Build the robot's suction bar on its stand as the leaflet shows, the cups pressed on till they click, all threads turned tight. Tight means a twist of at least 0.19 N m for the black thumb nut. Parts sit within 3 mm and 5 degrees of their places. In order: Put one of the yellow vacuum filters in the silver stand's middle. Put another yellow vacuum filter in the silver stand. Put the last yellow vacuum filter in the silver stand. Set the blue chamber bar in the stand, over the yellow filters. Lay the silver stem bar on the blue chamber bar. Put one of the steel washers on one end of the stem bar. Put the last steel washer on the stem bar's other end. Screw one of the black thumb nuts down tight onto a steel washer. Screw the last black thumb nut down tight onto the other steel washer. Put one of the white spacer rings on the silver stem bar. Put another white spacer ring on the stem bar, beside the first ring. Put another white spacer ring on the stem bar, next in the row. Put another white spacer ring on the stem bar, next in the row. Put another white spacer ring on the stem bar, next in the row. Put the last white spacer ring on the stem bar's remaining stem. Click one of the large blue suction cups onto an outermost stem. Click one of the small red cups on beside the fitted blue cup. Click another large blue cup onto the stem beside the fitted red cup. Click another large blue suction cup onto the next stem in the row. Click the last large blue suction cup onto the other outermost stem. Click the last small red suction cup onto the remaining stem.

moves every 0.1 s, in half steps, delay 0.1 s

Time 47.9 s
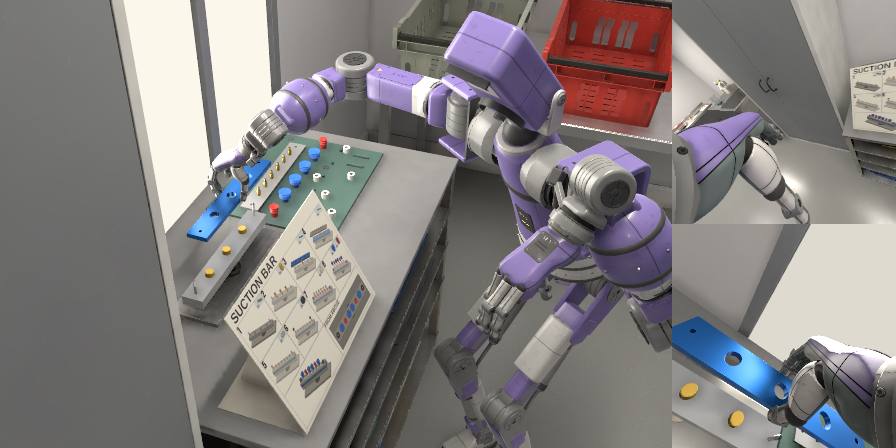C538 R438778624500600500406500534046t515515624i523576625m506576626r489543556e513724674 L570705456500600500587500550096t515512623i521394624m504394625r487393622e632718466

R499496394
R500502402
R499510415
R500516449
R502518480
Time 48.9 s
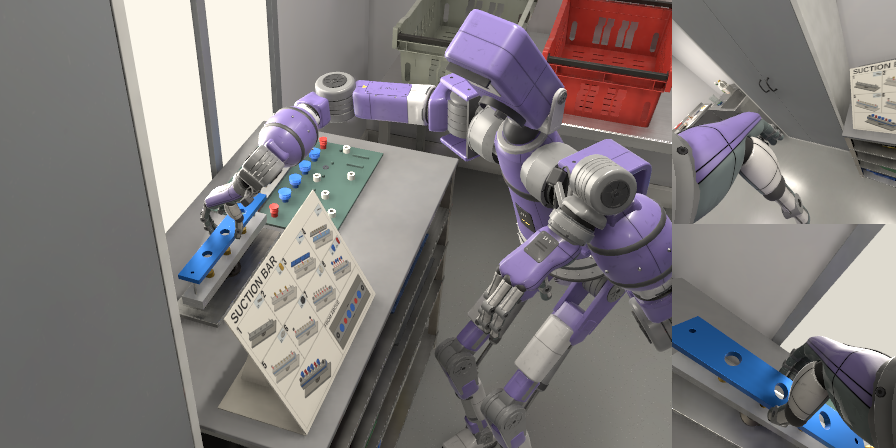C538 R437783597500600500406500534046t515515624i523576625m506576626r489543556e502726652 L570705456500600500587500550096t515512623i521394624m504394625r487393622e633718466

hold
hold
hold
hold
hold
hold
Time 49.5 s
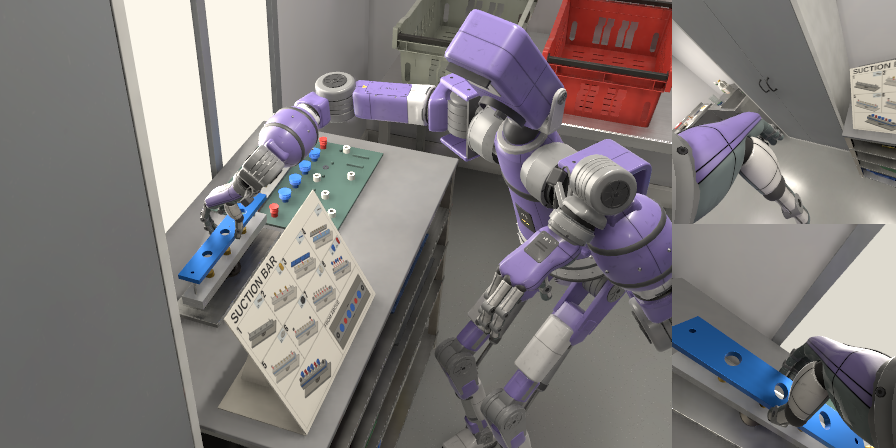C538 R437782597500600500406500534046t515515624i523576625m506576626r489543556e502726653 L570705456500600500587500550096t515512623i521394624m504394625r487393622e633718466

hold
hold
R501496499
hold
hold
R503496500
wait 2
R499502501
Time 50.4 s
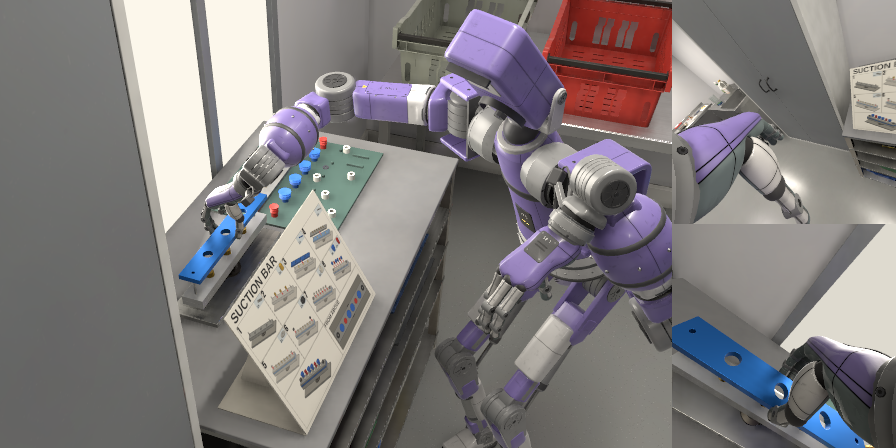C538 R438782597500600500406500534046t515515624i523576625m506576626r489543556e502726653 L570705456500600500587500550096t515512623i521394624m504394625r487393622e633718466

R497508503499498501500
R499512501
R500510500
R500508500
R500508500
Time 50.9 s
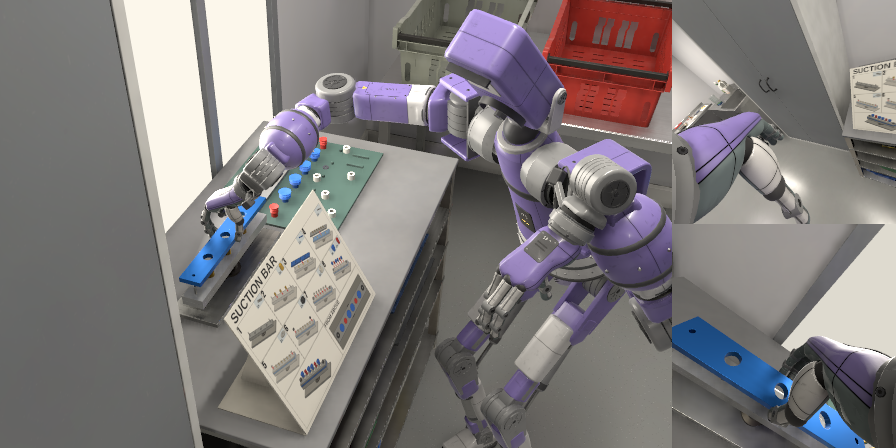C538 R437785597499600500406499533046t515515624i523576625m506576626r489543556e502728653 L570705456500600500587500550096t515512623i521394624m504394625r487393622e633718466

hold
hold
hold
R500506500
R501516501
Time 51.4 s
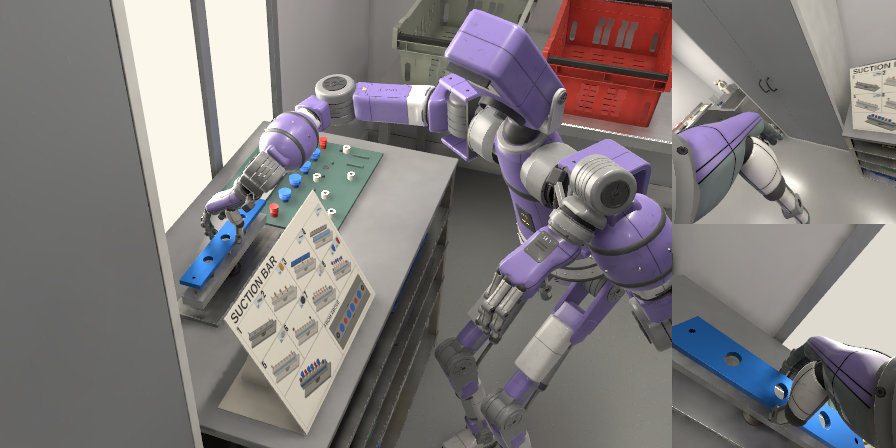C538 R437787597499600500406499533046t515515624i523576625m506576626r489543556e502728653 L570705456500600500587500550096t515512623i521394624m504394625r487393622e633718466

R501524501
R501522499
R501522499
R500518500
R500510500
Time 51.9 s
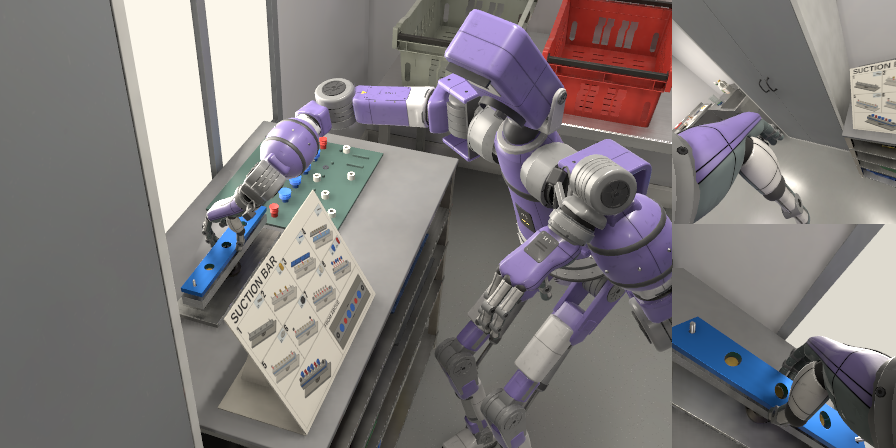C538 R437793597499600500406499533046t515515624i523576625m506576626r489543556e502731652 L570705456500600500587500550096t515512623i521394624m504394625r487393622e633718466

hold
hold
hold
R501500501t500515498i500494499m500491498
R500502500t501500500i500499500m500499500
Rt500499500i500501500m500501500
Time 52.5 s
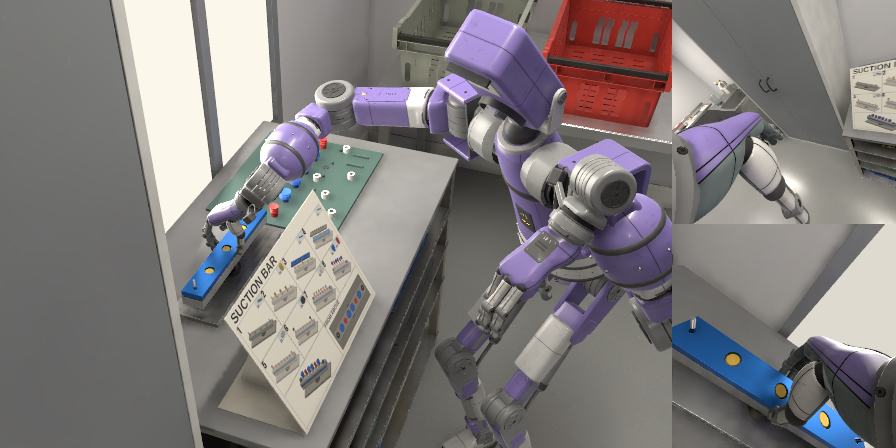C538 R437795597499600500406499533046t515515624i523576625m506576626r489543556e502732652 L570705456500600500587500550096t515512623i521394624m504394625r487393622e633718466

Rt500499500i500502500m500502500
Rt500499500i500503500m500502500
Rt500498500i500503500m500503500
Rt500493499i500508500m500508499r500498504
Rt500495499r501497506
Rt500497500r501497507
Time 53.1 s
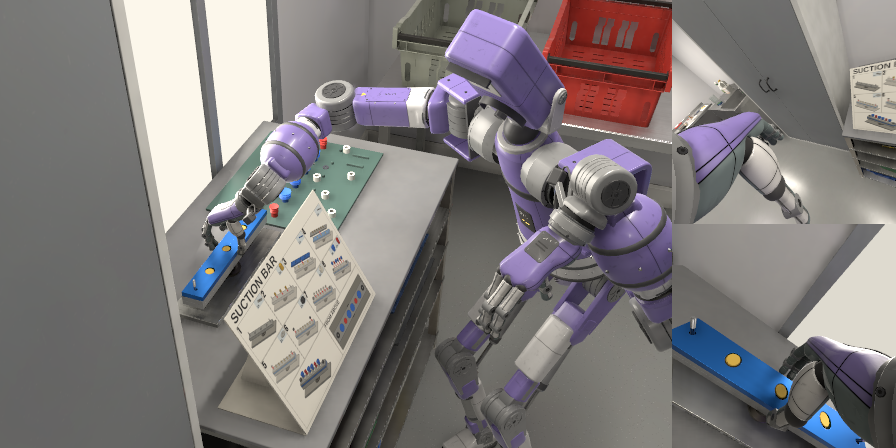C538 R437795597499600500406499533057t514510624i523582625m506581626r489543557e502732652 L570705456500600500587500550096t515512623i521394624m504394625r487393622e633718466

R501498501i501501500r500499505
R501482501m501501500r500500504
R502460504
R505440518t501501500e505472524
R509432538e513466542
